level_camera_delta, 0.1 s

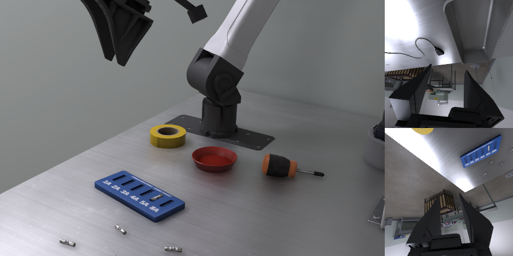R -107 214 797, -41 85 -32, 51 -8 -86, 46. L 448 231 337, -45 84 -30, 48 -6 -88, 75. Camera 381, 1 38 92, 100 -3 0

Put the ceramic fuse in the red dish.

R515506474493497508484 L500500500
